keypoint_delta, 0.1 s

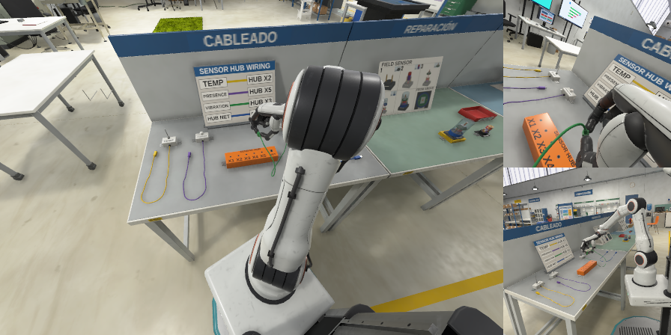R 32 521 620, -31 95 1, -71 -24 66, 0, tips 24 53 154, 26 81 157, 9 64 89, -14 61 79, -31 59 72. Base. Camera 659, 0 77 64, 100 0 0

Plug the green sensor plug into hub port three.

R476522503482490459479492470t502510496i501491496m500500500r500500500l501500501 B500500500
